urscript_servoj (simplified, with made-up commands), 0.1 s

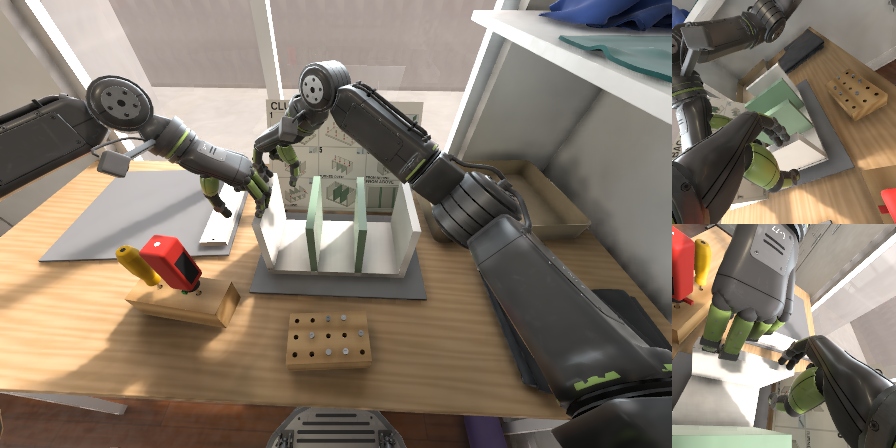R joints 81 -1 -58 62 75 -76 -15, 544 125 195, 1 2 -100, 32 95 2, 45, tips 15 17 124, 23 77 126, 6 76 123, -9 41 66, -21 39 60. L joints 96 58 -84 102 120 -70 -42, 440 179 195, 1 -3 -100, -10 99 -3, 44, tips 15 -16 125, 24 -76 125, 7 -75 125, -10 -40 66, -21 -39 59. Torso joints 358. Base. Head 0 47. Camera 98 1 526, 68 0 -73, 0 -100 0
right: servoj([1.4192, -0.0164, -1.0112, 1.0872, 1.3119, -1.3320, -0.2570])
right: rq_move(135)
right: set_thumb([0.015, 0.017, 0.124])
right: set_index([0.023, 0.077, 0.126])
right: set_middle([0.006, 0.076, 0.123])
right: set_ring([-0.009, 0.041, 0.066])
right: set_little([-0.021, 0.039, 0.060])
left: servoj([1.6687, 1.0080, -1.4700, 1.7731, 2.0965, -1.2195, -0.7365])
left: rq_move(137)
left: set_thumb([0.015, -0.016, 0.125])
left: set_index([0.024, -0.076, 0.125])
left: set_middle([0.007, -0.075, 0.125])
left: set_ring([-0.010, -0.040, 0.066])
left: set_little([-0.021, -0.039, 0.059])
set_torso([0.358])
set_base([0.000, 0.000, 0.0000])
set_head([0.0010, 0.8234])

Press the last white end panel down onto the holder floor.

right: servoj([1.3909, -0.0196, -1.0283, 1.0721, 1.3040, -1.3272, -0.2699])
right: rq_move(132)
right: set_thumb([0.015, 0.017, 0.125])
right: set_index([0.023, 0.078, 0.126])
right: set_middle([0.007, 0.078, 0.125])
right: set_ring([-0.010, 0.041, 0.066])
left: servoj([1.6352, 1.0033, -1.4953, 1.7794, 2.0547, -1.2018, -0.7430])
left: rq_move(132)
left: set_thumb([0.015, -0.017, 0.125])
left: set_index([0.024, -0.078, 0.126])
left: set_middle([0.006, -0.078, 0.126])
left: set_little([-0.021, -0.040, 0.058])
set_torso([0.357])
set_base([0.000, 0.000, -0.0002])
set_head([-0.0015, 0.8220])
